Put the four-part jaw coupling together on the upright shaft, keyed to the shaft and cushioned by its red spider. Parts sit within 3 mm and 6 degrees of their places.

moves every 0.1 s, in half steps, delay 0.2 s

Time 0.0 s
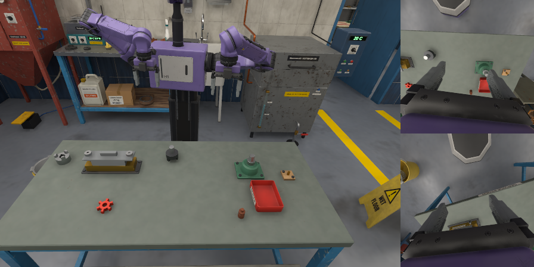C537 R436614507500600500599500487094e365551552 L528602461500600500599500487094e581582516

hold
B500500503
B500500511
B500500523
L502500501 B500500535
R504500500 B500500545
L505500502 B500500555
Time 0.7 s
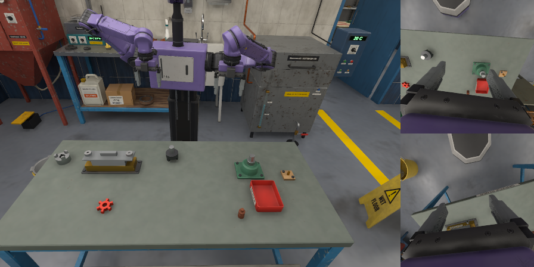C537 R439614506500600500600500492094e366551549 L533602464500600500600500491094e583582519

B500500563
B500500570
B500500576
L502500501 B500500581
B500500583
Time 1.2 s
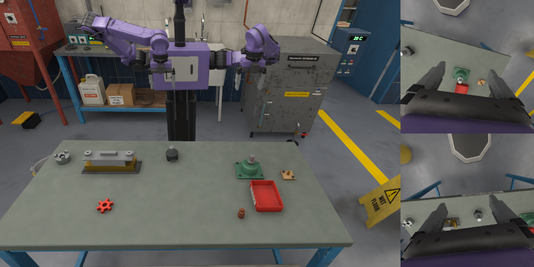C537 R458614501500600500599500513094e377551528 L559602480500600500599500513094e595582543

B500500584
B500500583
B500500581
B500500576
B500500571
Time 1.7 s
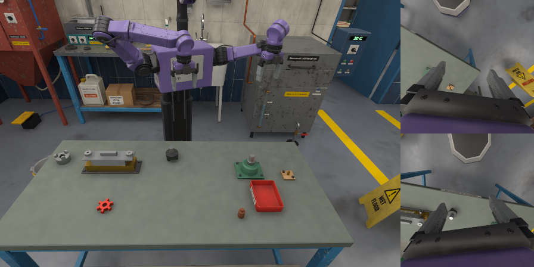C537 R482614500500600500592500539094e399551503 L585602507500600500592500539094e603582581

B500500564
B500500556
B500500546
B500500535
L497500497 B500500524
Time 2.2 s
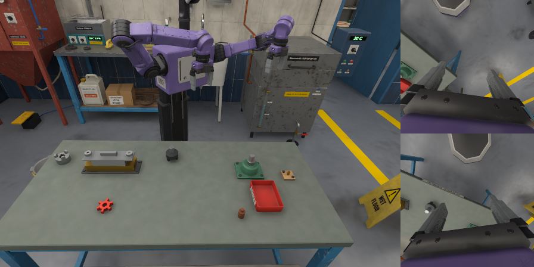C537 R504614506500600500580500560094e422551488 L602602537500600500580500560094e601582613

B500500513
R496500498 B504500504
L497498497 B514500500
B528500499
B541500499
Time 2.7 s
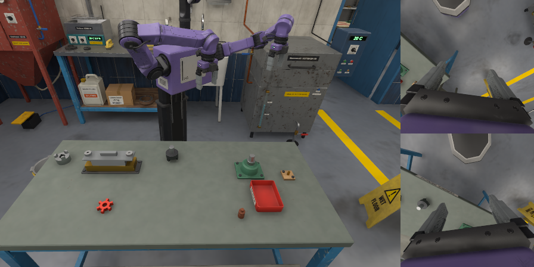C537 R510614508500600500575500566094e430551484 L605602547500600500575500566094e599582623

B552500500
L508506492 B560500500
B565500500
B565500500
B562500500
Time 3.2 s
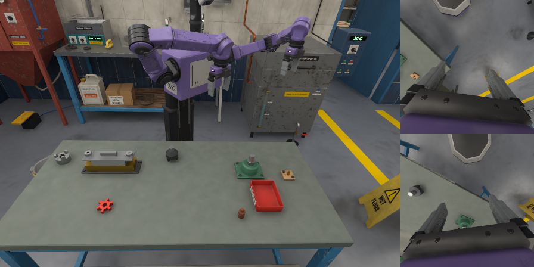C537 R527614489500600500575500566094e444551468 L622602528500600500575500566094e613582606

B556500500
B547500500
B534500500
B520500500
B507500498
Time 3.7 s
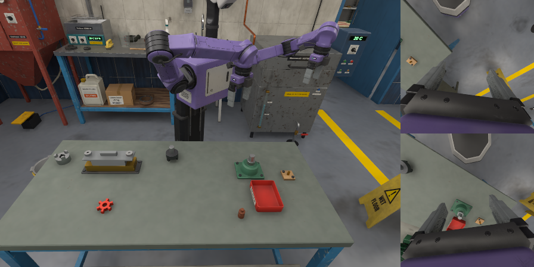C537 R546615467500600500575500566094e464551446 L641602505500600500575500566094e633582584

B501500489
B499500473
B500500455
L500502491 B500500442
R499502493 B500500432
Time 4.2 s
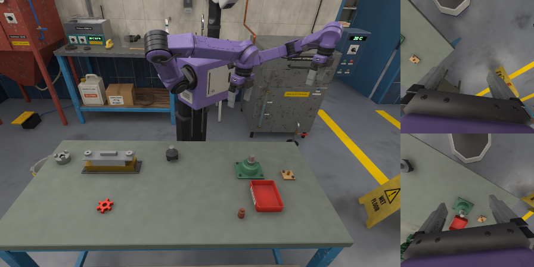C537 R544614465500600500578500562094e464551443 L640602498500600500578500562094e638582576

B500500427
R495498502 L496498500 B500500425
L497498501 B500500428
B500500435
B500500445
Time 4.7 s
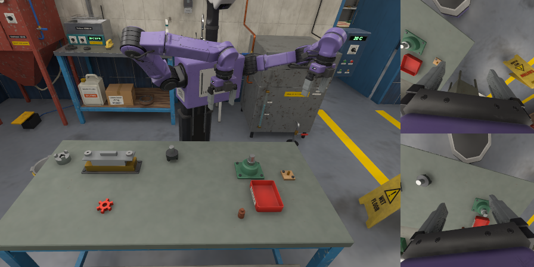C537 R522614458500600500591500541094e441551457 L624602466500600500591500541094e641582544

L502500501 B500500459
L503500503 B500500474
R504498502
L505500504
hold
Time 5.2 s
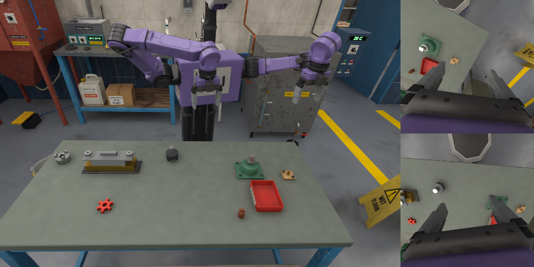C537 R508614457500600500596500527094e426551470 L610602450500600500596500527094e638582521

R502500501
hold
hold
L498514490500502500495
L496532479500510500484
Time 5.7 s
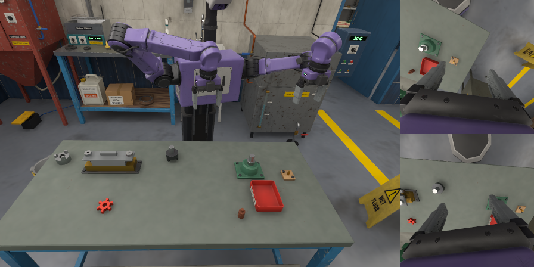C537 R508614457500600500596500527094e426551470 L611602450500600500596500527094e638582521

L493558462500532500500
R501500498 L490578448500556500489
L487592440500576500500
L487600435500588500489
L486602433498594499500
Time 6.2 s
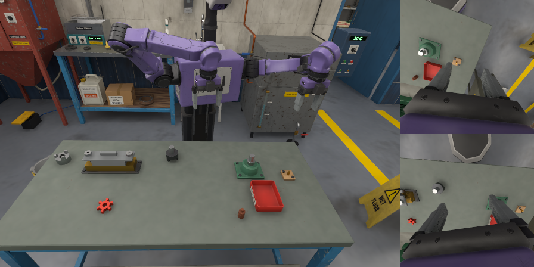C537 R509614457500600500596500527094e426551470 L610611444500600500600500509067e638585518

L486604433498598499489
L486604433498598499500
L486604433500600500489
L487606435499598502500
L488608438500598500500
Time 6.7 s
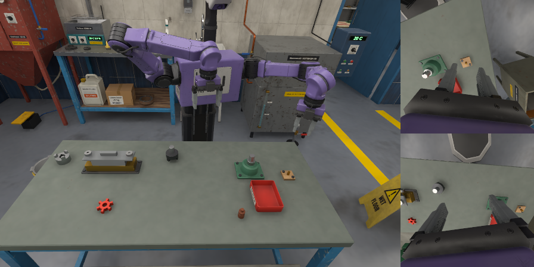C537 R509614457500600500596500527094e426551470 L607631431500600500585500448034e635591509

L491612446497598501500
L492614455498598499500
L495616467497594501500
L496612479498584499500
L499596488498560499500
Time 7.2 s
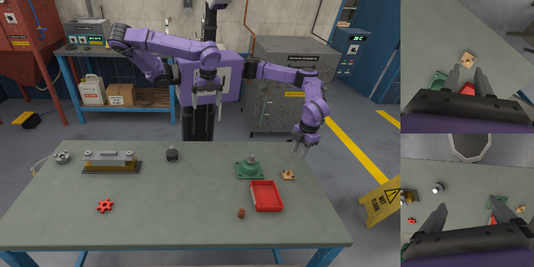C537 R508614457500600500596500527094e426551470 L605652420500600501535501406034e630598501

L500574496498536499500
L498544499
L500522500
hold
hold
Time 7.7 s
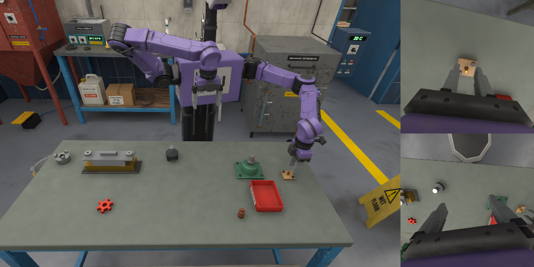C537 R509614457500600500596500527094e426551470 L605668418500600500502500400034e628604498

hold
L502514501500500500492
L502526501500500500485
L502536501
L501532498
L500522500
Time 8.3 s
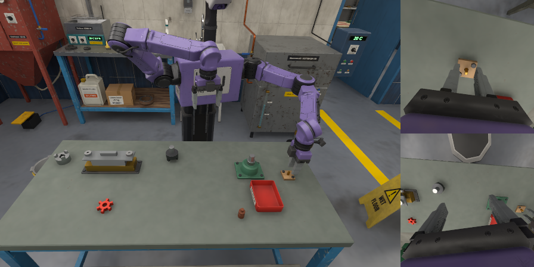C537 R508614457500600500596500527094e426551470 L605670418500600500502500400034e628606498

L500512500
hold
L502500501500500500481
hold
hold
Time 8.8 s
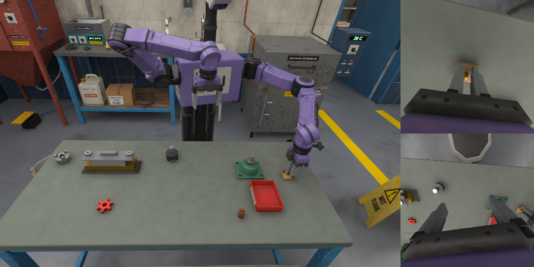C537 R508614457500600500596500527094e426551470 L605675418500600500502500400019e628608498

L500500500
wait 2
L500482500
L500462500500496500500
L500428500500480500500
L497400501500460500500e506464505
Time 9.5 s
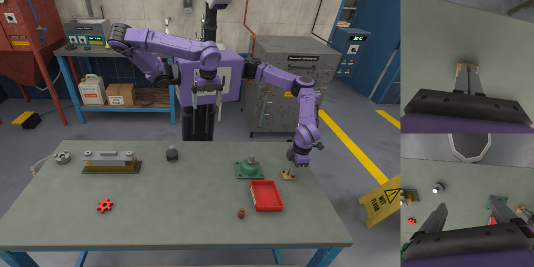C537 R508614457500600500596500527094e426551470 L605674418500600500502500400007e628608498

L482380505500434500500e502460501
L462376512502414501500
L430396519502400501500
L402422529502394501500
L379452536500392500500
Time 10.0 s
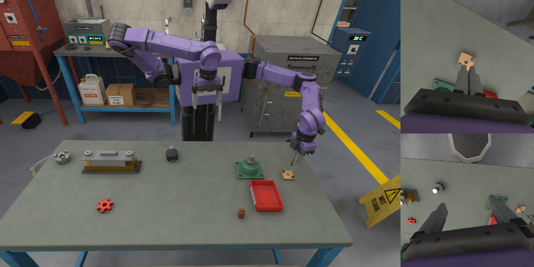C537 R509614457500600500596500527094e426551470 L604656418500600499531499405007e629601499

L368474540500390500500
L363488542500390500500
Re498500499 L361494541499394502500e463538464
L369502538500404500500e447592457
L382510533499416502500e431636458
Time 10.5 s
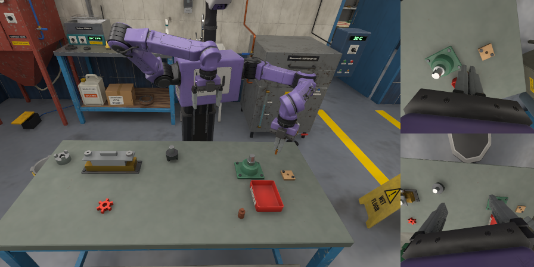C537 R508614457500600500596500527094e426551470 L581646425501600500586499449007e626600495

L412522525501438503500e434634471
L444528517e451600487
L474524510501482503500
hold
hold
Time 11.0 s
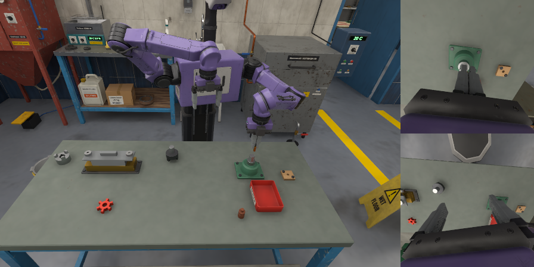C537 R508614457500600500596500527094e426551470 L560648430500600500600500499007e615619489

hold
hold
hold
L501504498
L501508498
L501514498
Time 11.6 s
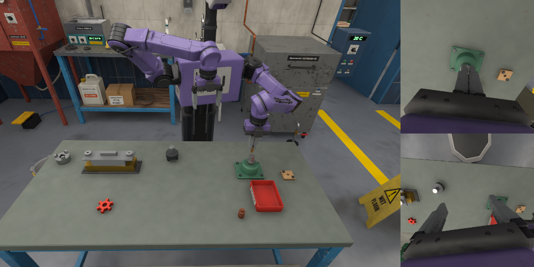C537 R508614457500600500596500527094e426551470 L559650431500600500600500502007e613622489

L501516498
L501516498
L500516500
L500518500
L500516500
